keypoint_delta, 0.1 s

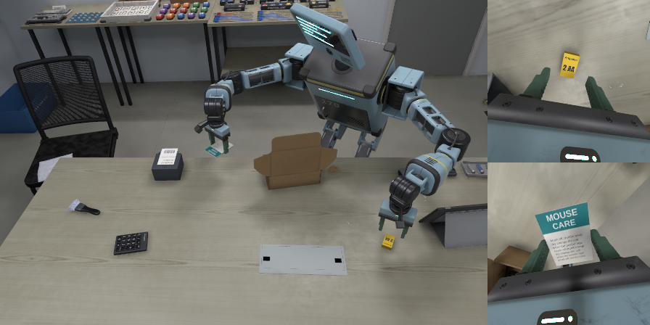R -171 1018 1266, 0 100 1, -72 -1 70, 75. L 461 1093 835, 1 100 0, -87 1 49, 65. Base. Camera 1169, -4 66 75, 100 6 0

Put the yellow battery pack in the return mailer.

R500500500493500507507500493 L498535501
